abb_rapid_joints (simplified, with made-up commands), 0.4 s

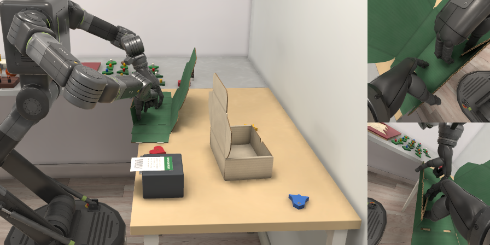R joints 66 50 -93 113 91 -27 -22, 354 -45 831, -8 27 -96, 29 93 24, 35, tips 15 17 125, 24 68 125, 6 67 125, -9 40 66, -21 39 60. L joints 58 32 -77 119 45 -91 66, 359 63 836, -30 8 -95, -92 23 31, 96, tips 16 9 123, 24 -106 124, 7 -108 125, -10 -40 67, -21 -39 60. Torso joints 296. Base. Camera 428 -1575 1455, 5 91 -40, 100 -5 1
T_ROB_R: MoveAbsJ [65.8,49.6,-93.4,112.7,91.0,-27.4,-21.9], v10, fine, tool0;
T_ROB_R: g_MoveTo 35.4;
T_ROB_R: Set_thumb [14.6,16.9,125.3];
T_ROB_R: Set_index [23.8,68.0,125.2];
T_ROB_R: Set_middle [6.0,66.8,124.8];
T_ROB_R: Set_ring [-9.5,40.1,65.7];
T_ROB_R: Set_little [-21.3,38.9,59.6];
T_ROB_L: MoveAbsJ [58.3,32.0,-76.5,118.6,45.1,-90.8,65.7], v10, fine, tool0;
T_ROB_L: g_MoveTo 96.0;
T_ROB_L: Set_thumb [15.8,9.3,123.2];
T_ROB_L: Set_index [23.9,-105.8,124.3];
T_ROB_L: Set_middle [6.7,-108.1,124.9];
T_ROB_L: Set_ring [-9.9,-40.0,66.6];
T_ROB_L: Set_little [-21.3,-38.9,60.1];
Set_torso [296.4];
Set_base [0.0,0.0,0.0];

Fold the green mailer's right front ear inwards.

T_ROB_R: MoveAbsJ [63.8,54.9,-91.6,117.1,67.3,-25.0,1.7], v100, fine, tool0;
T_ROB_R: g_MoveTo 29.9;
T_ROB_R: Set_thumb [15.7,23.0,125.3];
T_ROB_R: Set_index [23.6,68.3,125.1];
T_ROB_R: Set_middle [5.9,67.0,124.9];
T_ROB_R: Set_ring [-9.5,40.1,66.0];
T_ROB_R: Set_little [-21.0,39.0,58.9];
T_ROB_L: MoveAbsJ [57.8,32.0,-76.7,117.1,46.5,-90.1,64.6], v20, fine, tool0;
T_ROB_L: Set_thumb [14.7,7.6,123.1];
T_ROB_L: Set_index [23.8,-105.5,124.4];
T_ROB_L: Set_middle [8.6,-116.6,123.9];
T_ROB_L: Set_little [-21.4,-39.0,59.7];
Set_base [-0.1,0.0,0.0];
